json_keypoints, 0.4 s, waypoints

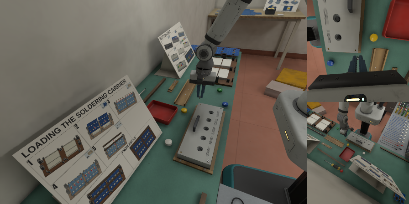R 484 -86 885, 1 -1 -100, 100 4 1, 7. Base. Camera 451 613 1370, 30 -73 -61, -94 -33 -6
{"arm": {"points": [483.1, -85.1, 1004.6, 470.6, -86.2, 884.5, 497.5, -85.3, 884.7]}, "base": [0.0, 0.0, 0.000]}

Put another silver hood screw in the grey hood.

{"arm": {"points": [466.5, -72.4, 991.5, 456.8, -73.5, 871.4, 476.8, -70.2, 871.5]}}
